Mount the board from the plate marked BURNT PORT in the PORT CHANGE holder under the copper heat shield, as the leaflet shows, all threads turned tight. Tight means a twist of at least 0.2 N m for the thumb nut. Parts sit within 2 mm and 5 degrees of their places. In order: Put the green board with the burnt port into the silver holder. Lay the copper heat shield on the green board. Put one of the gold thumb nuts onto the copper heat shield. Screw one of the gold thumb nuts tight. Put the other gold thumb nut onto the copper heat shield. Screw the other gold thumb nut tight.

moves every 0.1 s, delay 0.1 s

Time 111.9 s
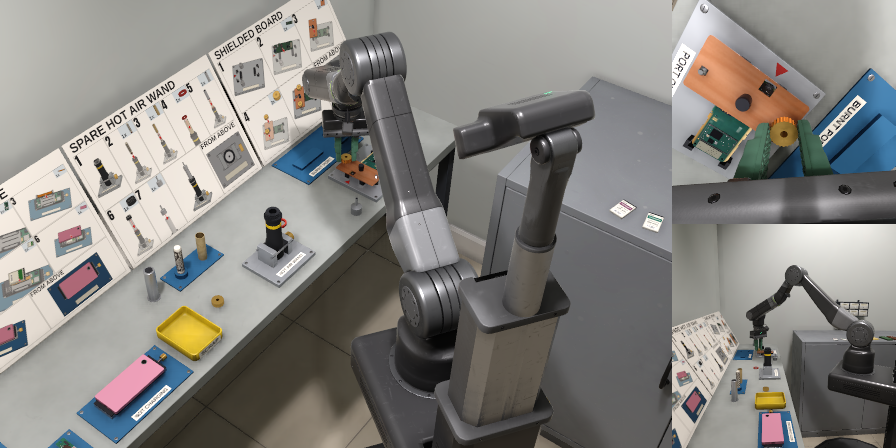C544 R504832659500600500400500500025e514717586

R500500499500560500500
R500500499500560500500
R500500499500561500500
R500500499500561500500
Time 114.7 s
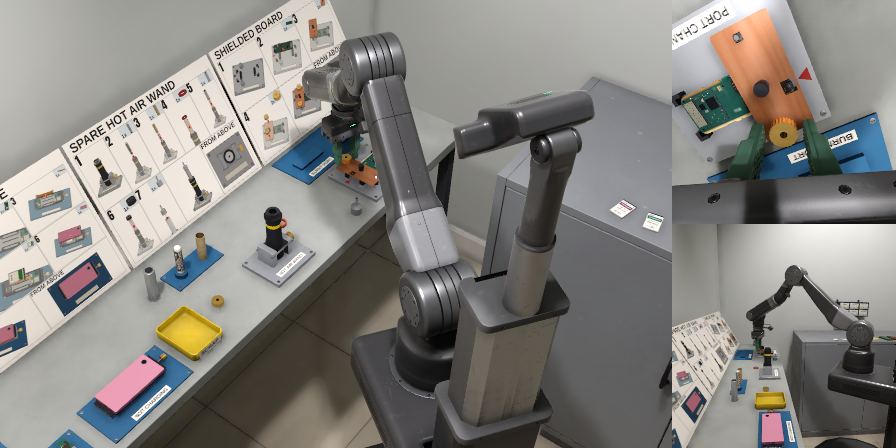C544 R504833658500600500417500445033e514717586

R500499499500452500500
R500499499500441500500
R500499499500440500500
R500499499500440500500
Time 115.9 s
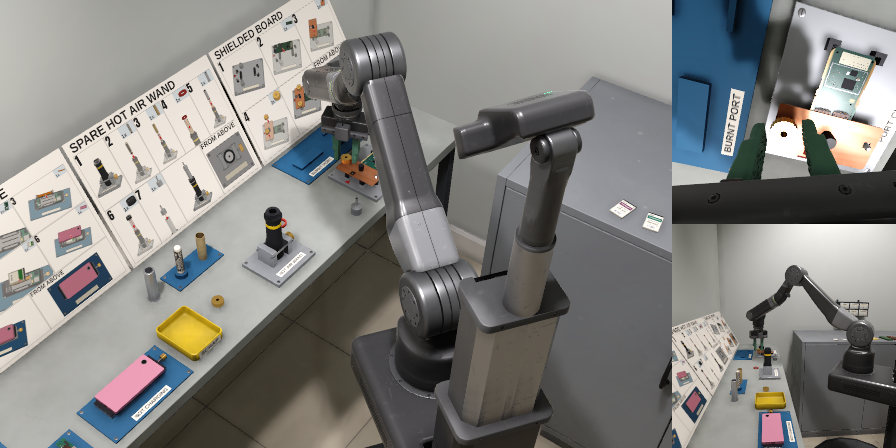C544 R504833659500600500598500482033e514717585

R500500499500440500500
R501499499500439500500
R501499499500439500500
R500499499501440500500
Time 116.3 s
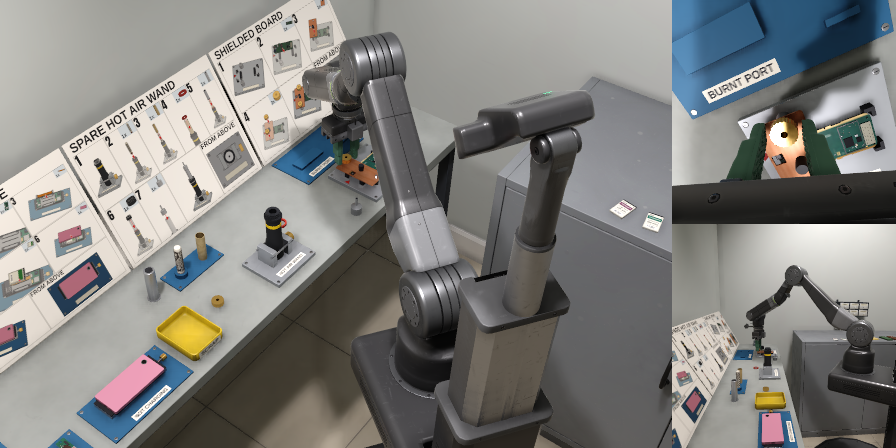C544 R504833659500600500568500574033e514717586

R500499499501440500500
R500499499500439500500
R500499500500439500500
R500500500500439500500
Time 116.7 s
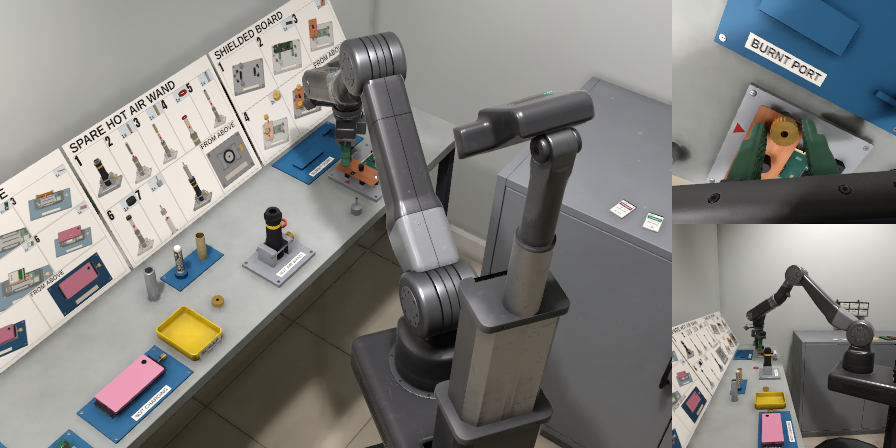C544 R504833658500600500496500600033e514717585

R501499499500440500500
R501499499500440500500
R500499499501439500500
R500500499501439500500
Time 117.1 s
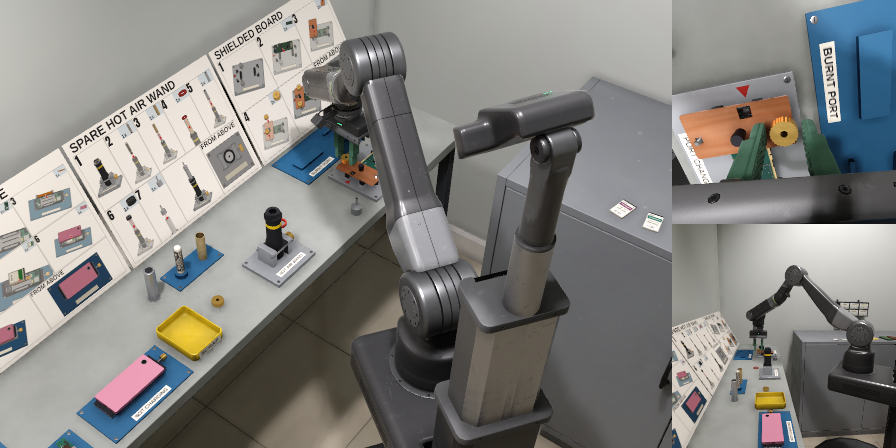C544 R504833659500600500420500559033e514717586

R500499499500444500484
R500499499500464500500
hold
hold
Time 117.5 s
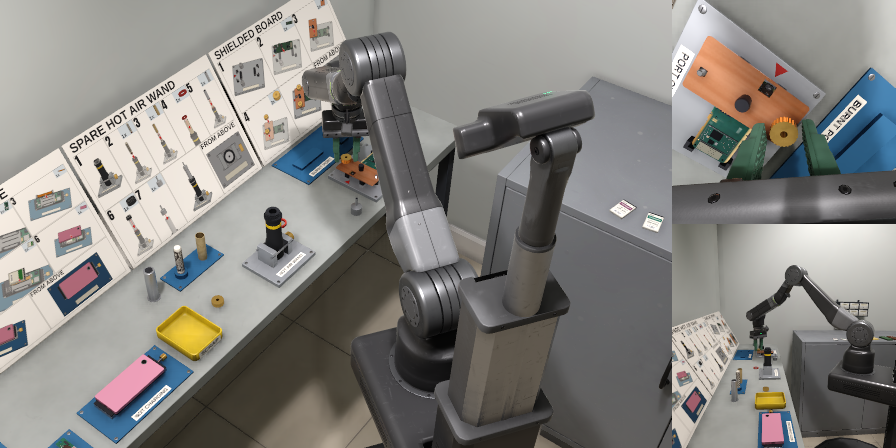C544 R504833659500600500401500488025e514717585

hold
hold
R500499499500525500500
R500499499500550500500
R500499499500560501500
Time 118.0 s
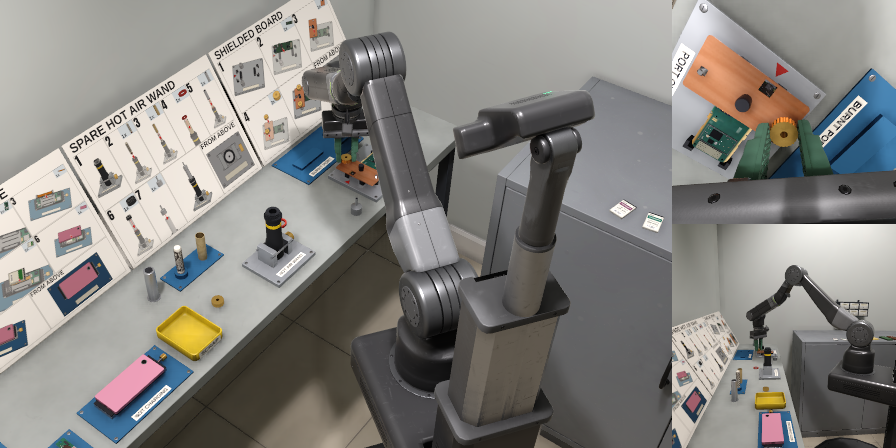C544 R504833659500600500400500500025e514717585

R500499499500560501500
R500499499500560500500
R500499499500561500500
R500499499500561500500
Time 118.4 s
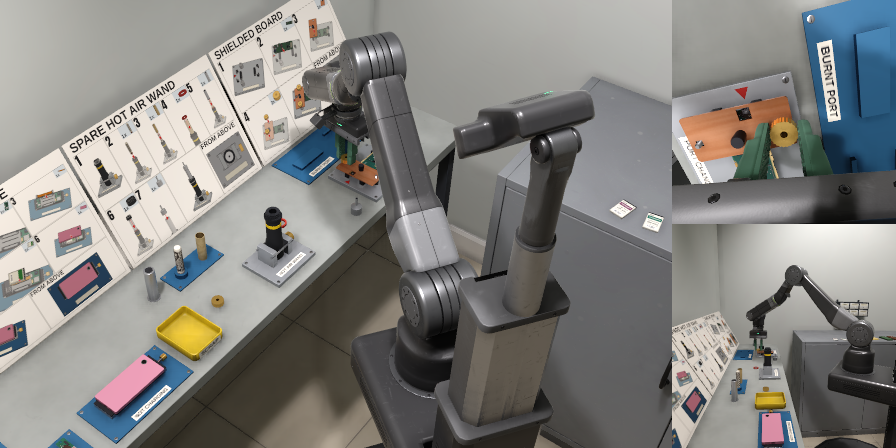C544 R504833659500600500437500578025e514717585

R500499499500561500500
R500499499500560500500
R500499499500560501500
R500499499500561501500
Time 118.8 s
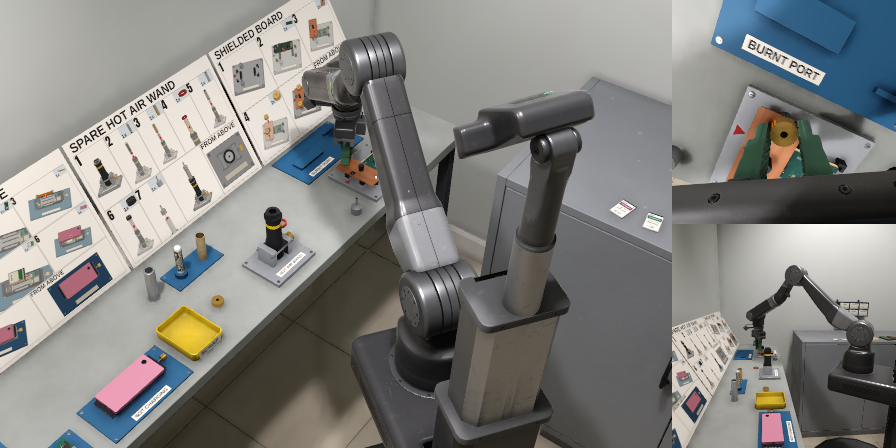C544 R504833659500600500522500598025e514717585

R500499499500561500500
R500499499500561500500
R500499499500561500500
R500499499500560500500
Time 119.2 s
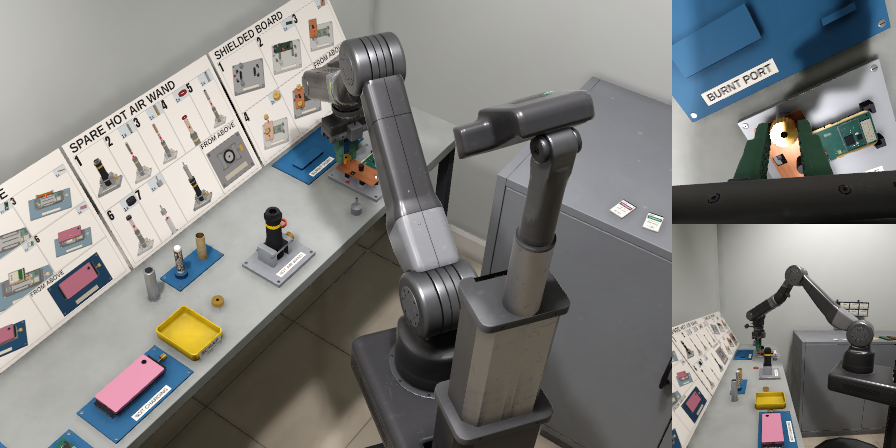C544 R504833659500600500590500544025e514717585

R500499499500560501500
R500499499500561501500
R500499499500561500500
R500499499500561500500
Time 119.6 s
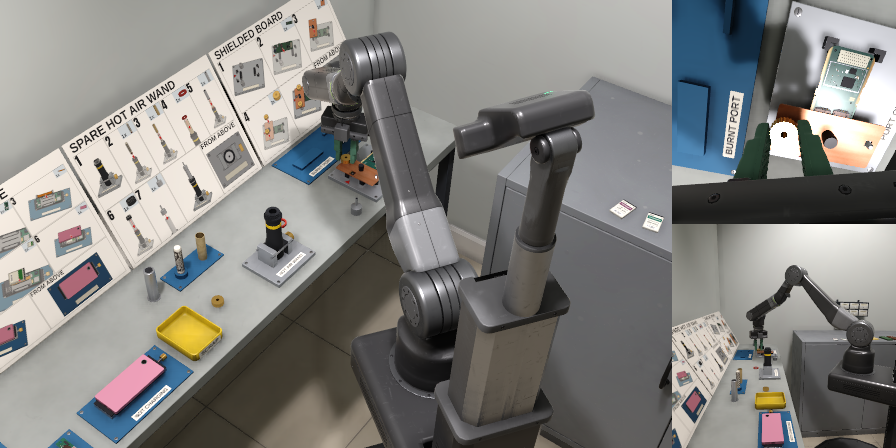C544 R504833659500600500585500447025e514717585

R500499499500561500500
R500499499500560500500
R500499499500560500500
R500499499500561500500
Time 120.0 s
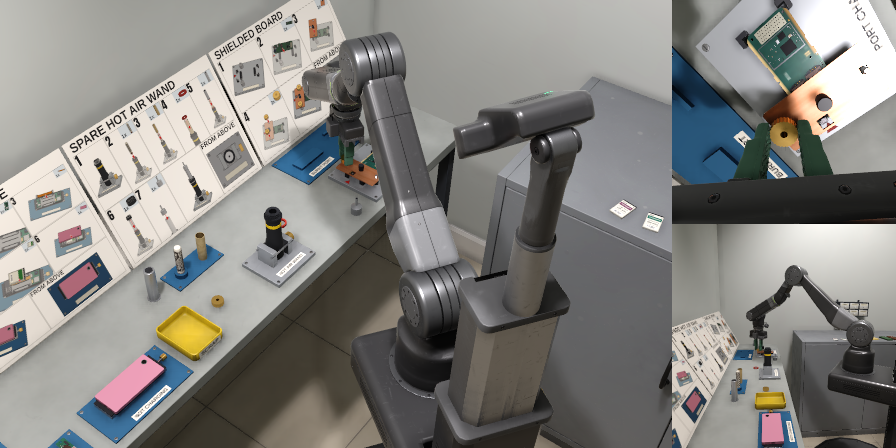C544 R504833659500600500512500401025e514718586

R500499499500561500500
R500499499500561500500
R500499499500556500510
R500499499500536500508
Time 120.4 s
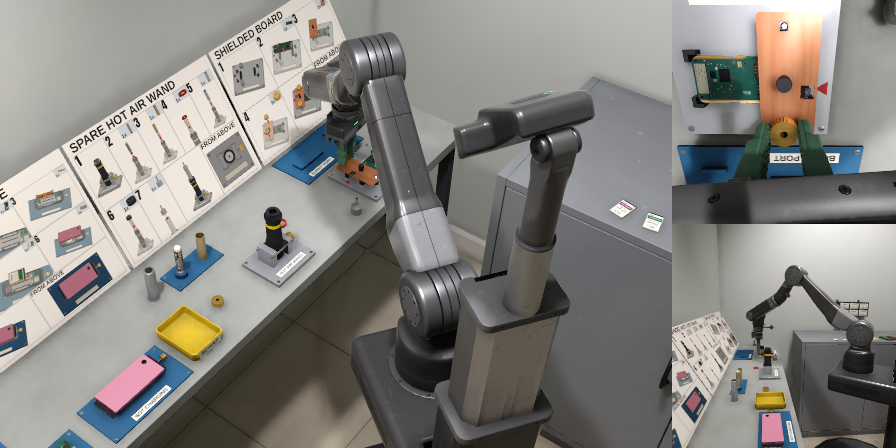C544 R504833659500600500438500421025e514718586

hold
hold
R501499500500496500500
R501500500500475500500
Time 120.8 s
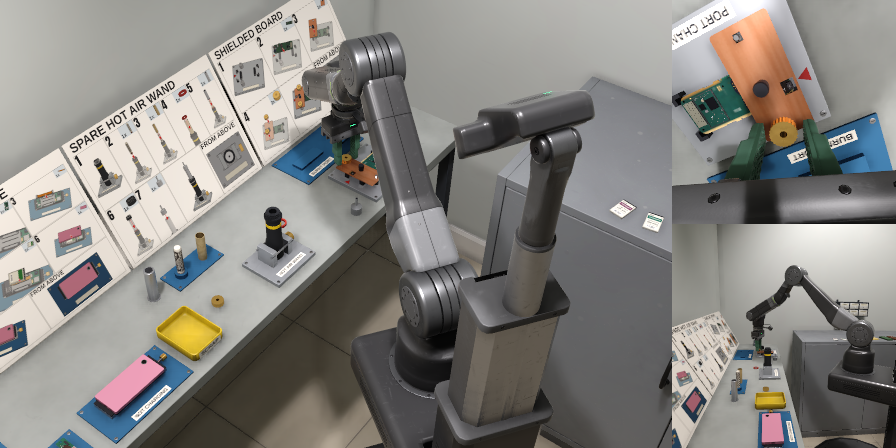C544 R504833658500600500417500445033e514718586

R501500499500452500500
R500499499501442500500
R500499499500440501500
R500499499500439500500
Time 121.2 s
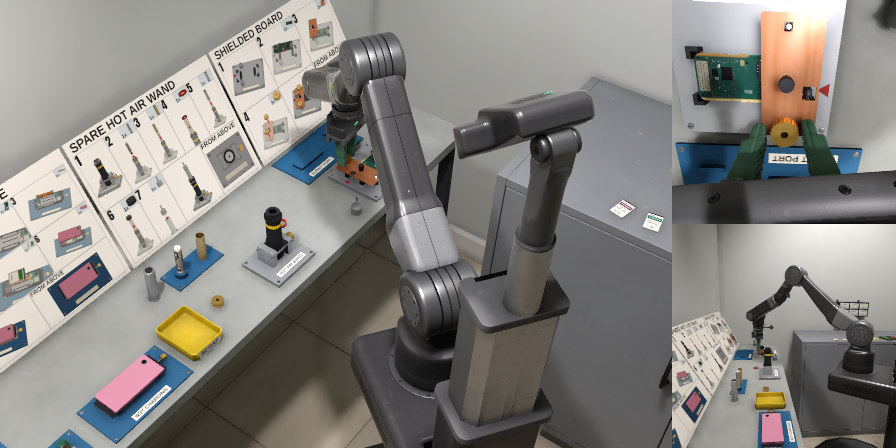C544 R504833659500600500471500404033e514717586

R501499499500439500500
R500499499500439500500
R500499499500440500500
R500499499500440500500
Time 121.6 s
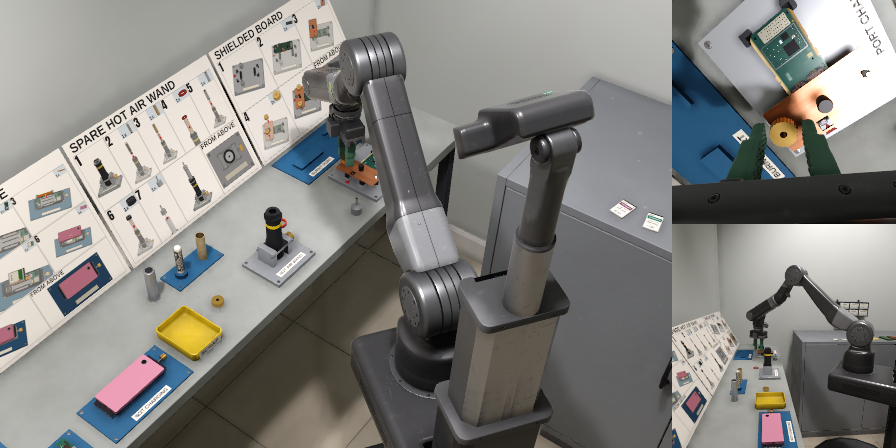C544 R504833659500600500547500412033e514717586

R500499499500439500500
R501500500500439500500
R501500500500440500500
R500499499500440500500
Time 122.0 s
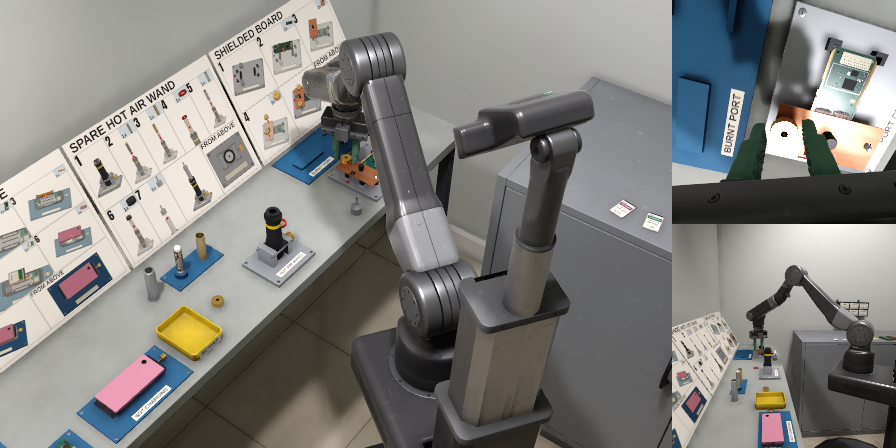C544 R504833659500600500598500482033e514718586

R500499499500439500500
R500499499500439500500
R501499499500439500500
R500499499500440500500
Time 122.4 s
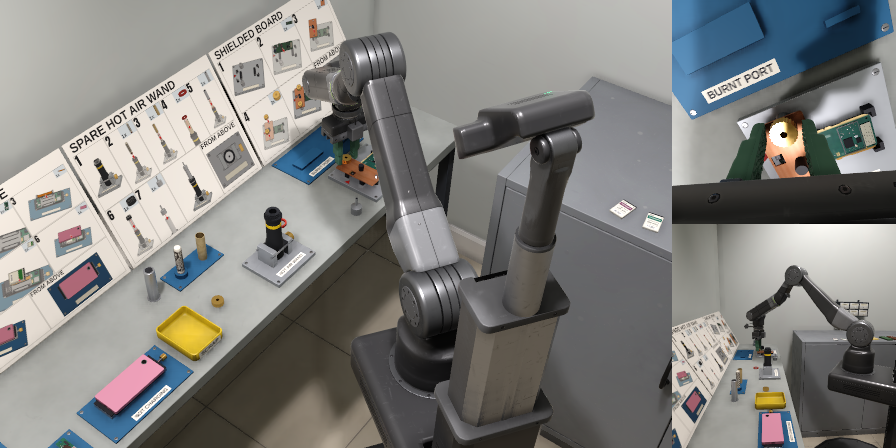C544 R504833659500600500568500574033e514718586

R500499499500440500500
R500500499501439500500
R501499499501439500500
R500499499500440500500
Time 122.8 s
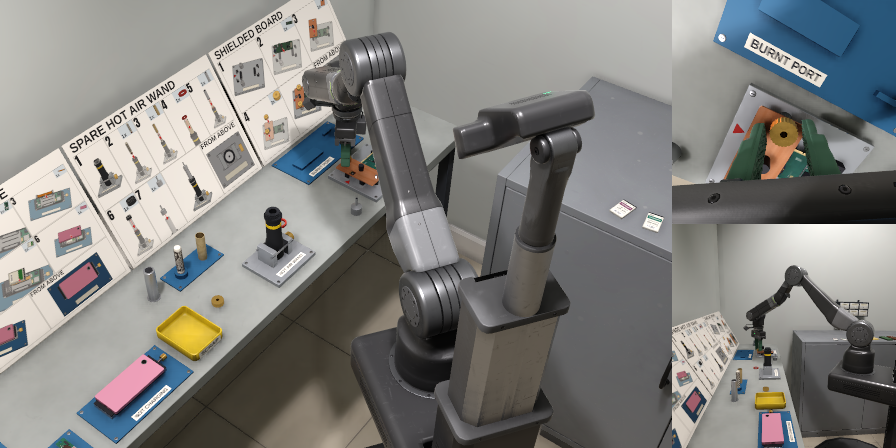C544 R504833659500600500496500600033e514718586

R500499500500440500500
R500500500500439500500
R501499499500439500500
R501499499500439500500
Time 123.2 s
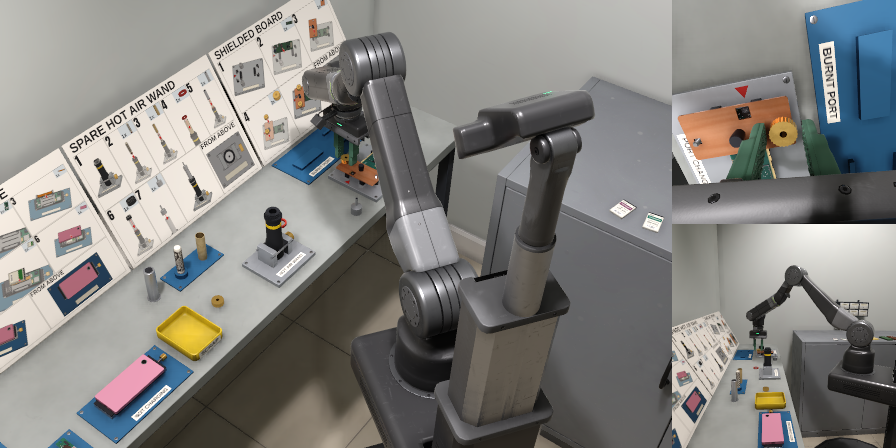C544 R504833659500600500413500550033e514718586

R500499499500444500484
R500499499500465500500
R500499499500487500500
hold
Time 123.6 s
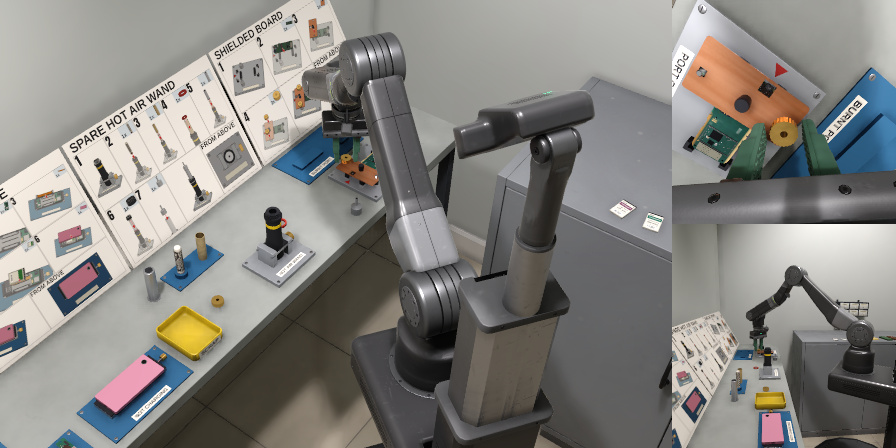C544 R504833659500600500401500489033e514718586

hold
hold
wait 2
R500500499501525501500
R500500499501549500500
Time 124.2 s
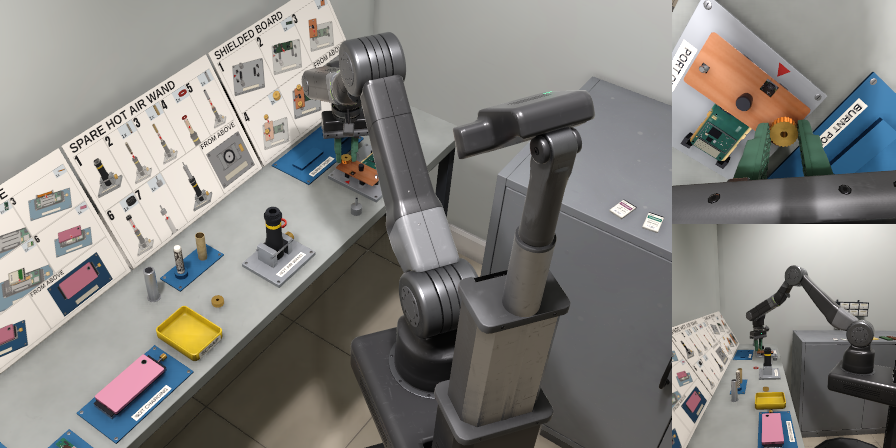C544 R504833659500600500400500491025e514718586

R500500499500559500500
R500500499499560500500
R500500499500561500500
R500500499500561500500
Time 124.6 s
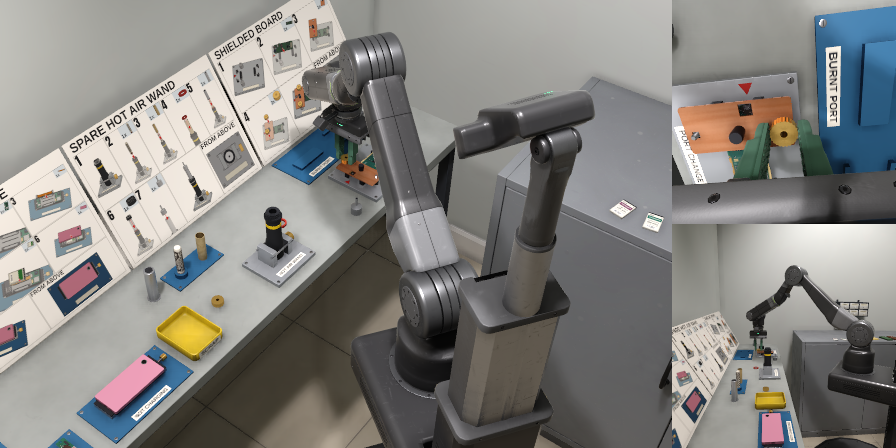C544 R504833659500600500429500570025e514718586

R500500499500561500500
R500500499500561500500
R500500499500561500500
R500500499500560500500
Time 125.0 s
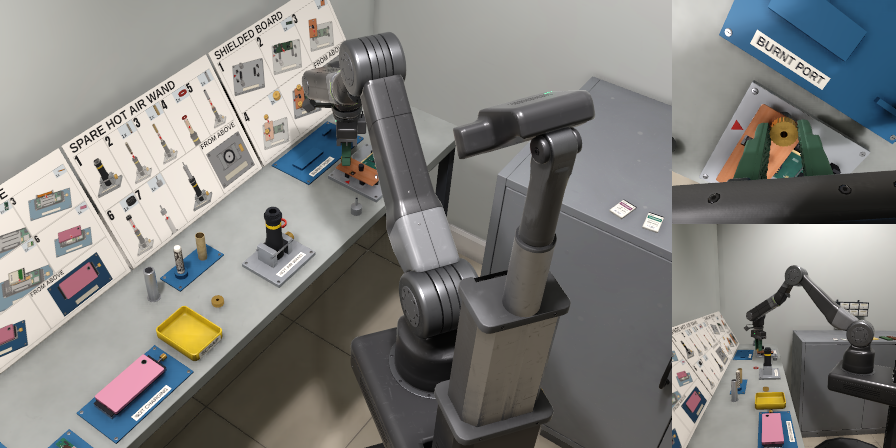C544 R504833659500600500511500599025e514718586

R500500499500560500500
R500500499500561500500
R500500499500561500500
R500499499500561500500
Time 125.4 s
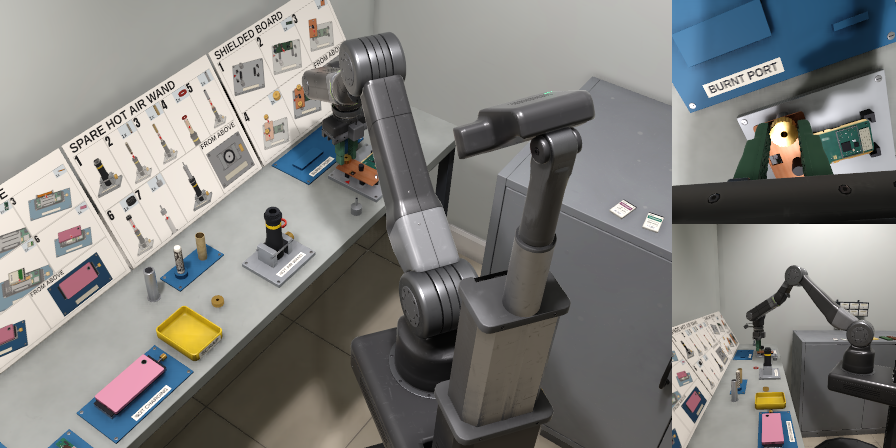C544 R504833659500600500590500544025e514718586

R500499499500561500500
R500500499500560500500
R500500499500560500500
R500500499500561500500
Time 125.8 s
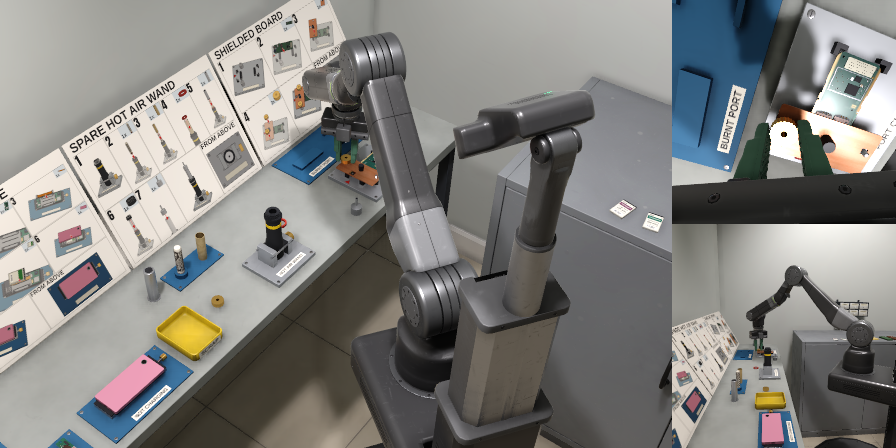C544 R504833659500600500591500458025e514718586

R500500499500561500500
R500500499500561500500
R500500499500561500500
R501500499500560500500
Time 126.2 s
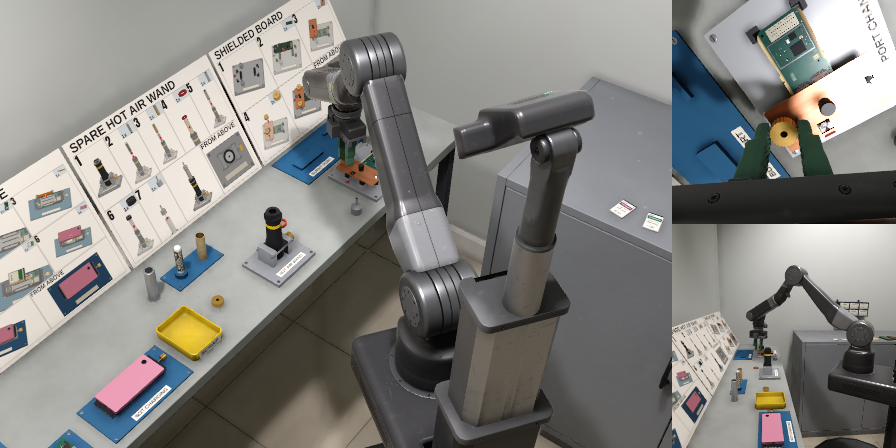C544 R504833659500600500523500403025e514718586

R501500499500560500500
R500500499500561500500
R500500499500561500500
R500500499500557500510
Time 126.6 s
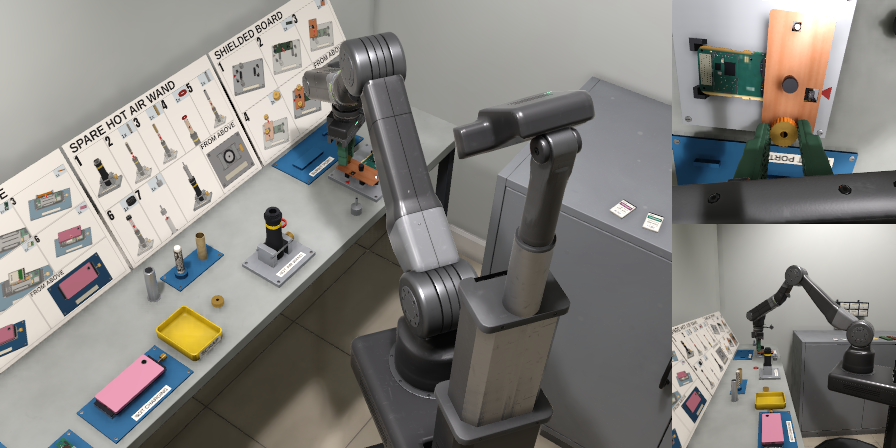C544 R504833659500600500448500415025e514717586

R500500499500536500508
hold
R500499499500502500500
hold
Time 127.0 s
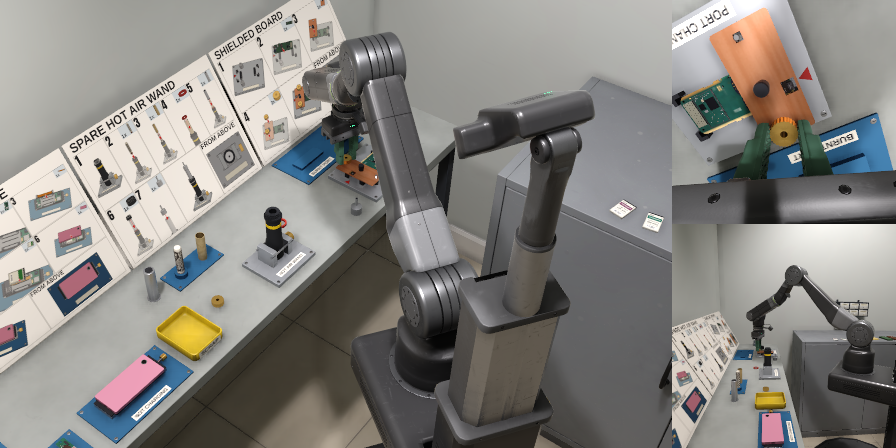C544 R504833659500600500417500445032e514717586

hold
R501499500500495500500
R501499500500475500500
R501500499500453500500
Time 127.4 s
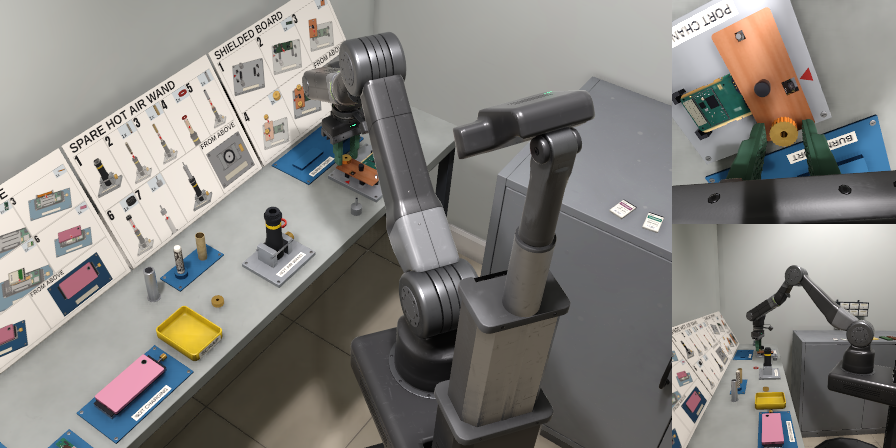C544 R504833659500600500421500439033e514718586

R500499499500442500500
R500499499500439500500
R500499499500439500500
R500500499500440500500
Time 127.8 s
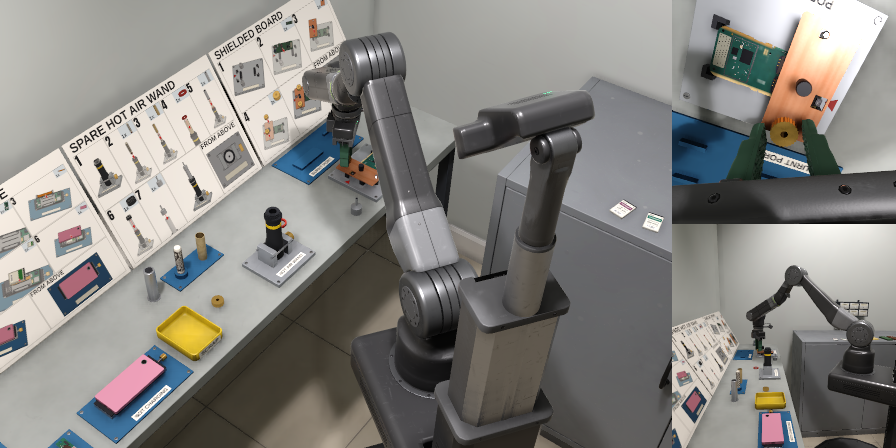C544 R504833659500600500504500400033e514718586

R500499499500440500500
R500499500500439500500
R501499500500439500500
R501500499500439500500
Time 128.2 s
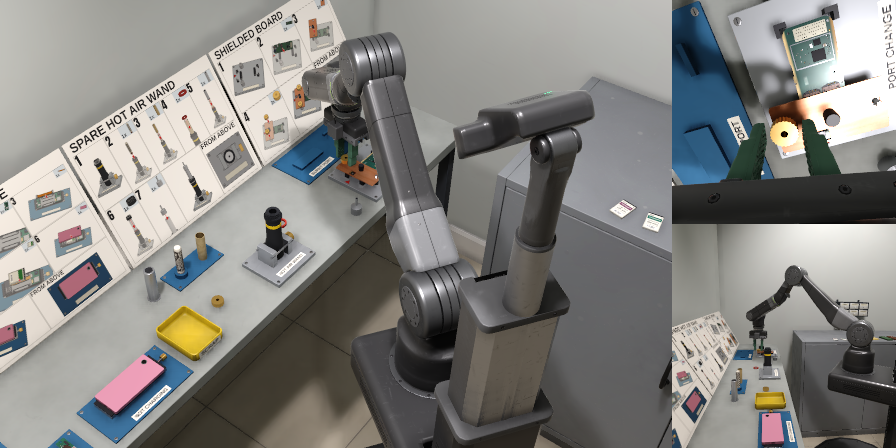C544 R504833659500600500574500432033e514718586

R500499499500439500500
R500499499500440500500
R500499499500440500500
R501499499500439500500
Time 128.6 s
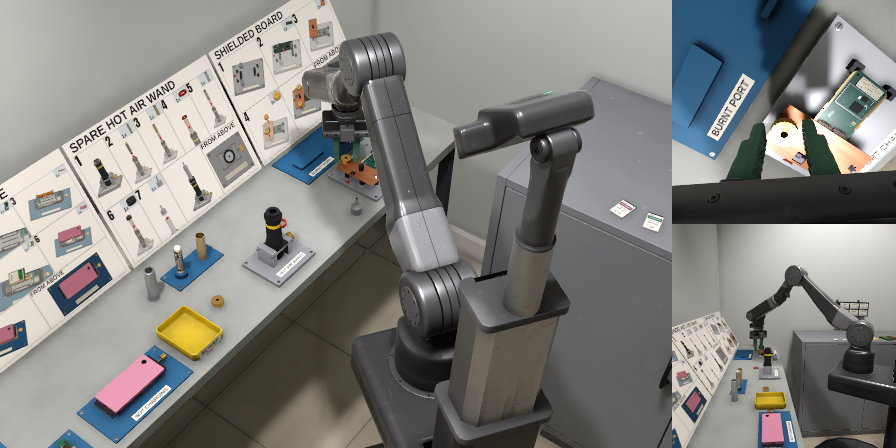C544 R504833659500600500599500515033e514718586

R500499499500439500500
R500500499500440500500
R500500499500440500500
R501499500500439500500
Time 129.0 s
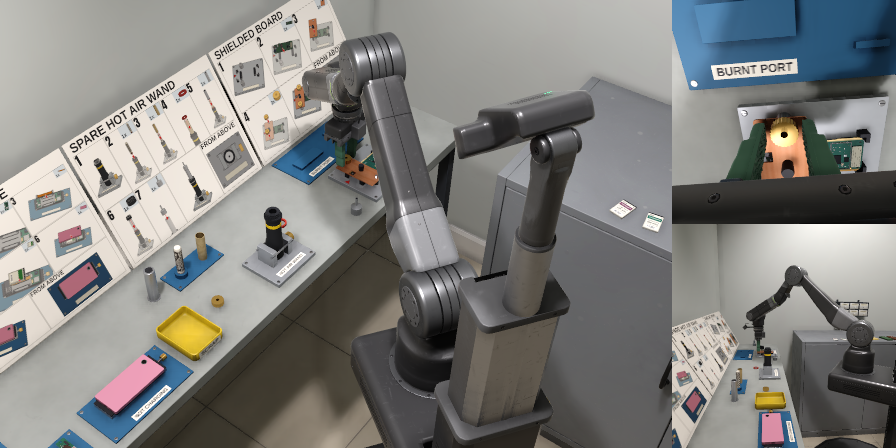C544 R504833658500600500550500587033e514718586

R501499500500439500500
R500499499500440500500
R500499499501440500500
R500499499501439500500
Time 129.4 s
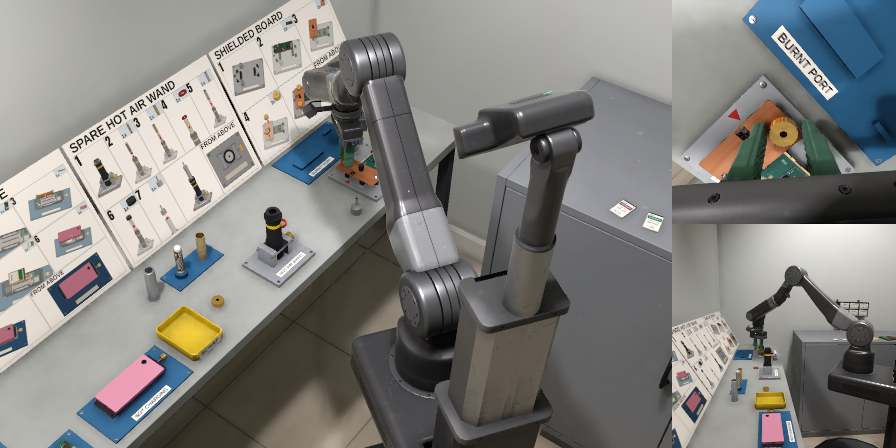C544 R504833659500600500464500593033e514718586

R500499499500439500500
R500499499500439500500
R501500499500440500500
R501499499500444500484
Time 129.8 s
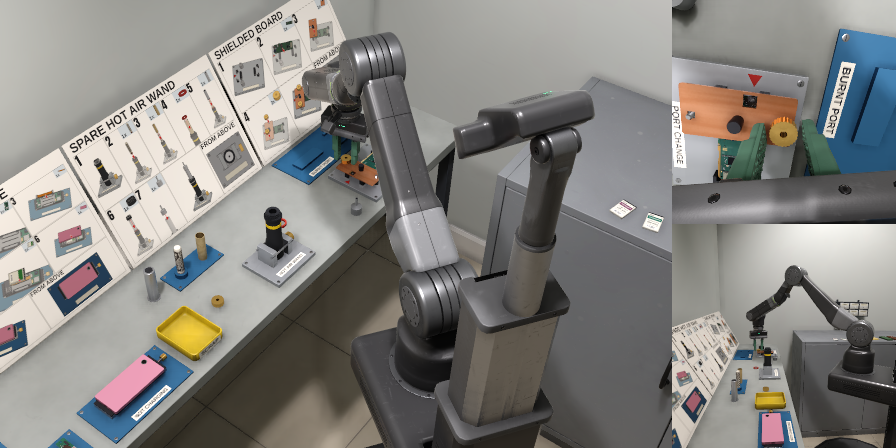C544 R504833659500600500404500529033e514718586

R500499499500464500500
hold
R500499499500498500500
hold
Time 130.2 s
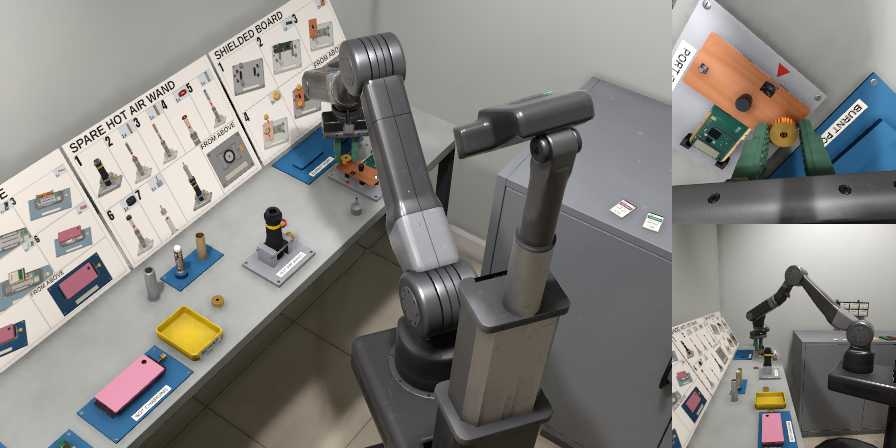C544 R504833659500600500401500487026e514718586

hold
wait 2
R500499500500525500500
R500499500500550500500
R500499500500560500500
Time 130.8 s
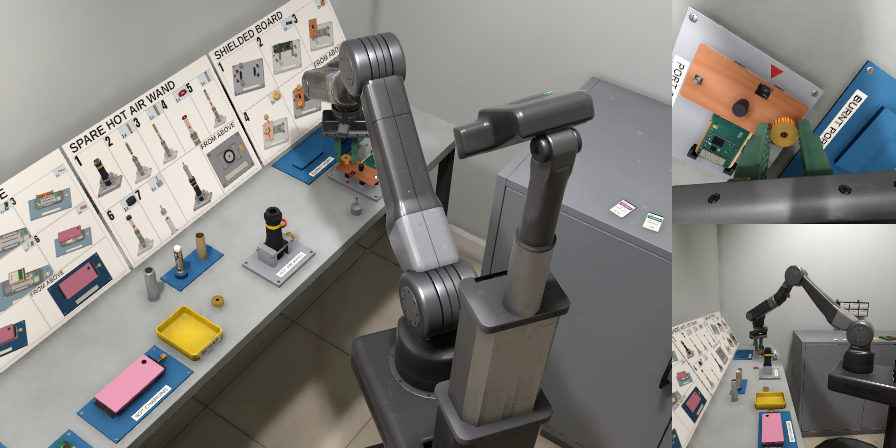C544 R504833658500600500402500522025e514718586

R500499500501560500500
R501499499501560500500
R501499499500561500500
R500499499500561500500
